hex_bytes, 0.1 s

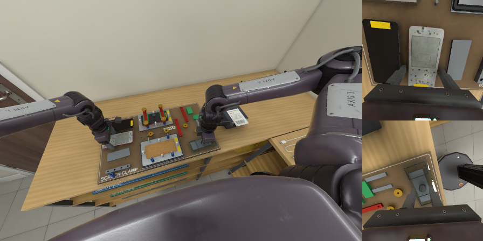R 115 561 283, 0 100 0, 7 0 -100, 34. L -370 593 303, 0 100 0, 25 0 -97, 86. Base. Camera 625, 0 81 59, 100 0 0

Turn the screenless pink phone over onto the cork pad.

800800800800800800B05804800800800800800682800800800
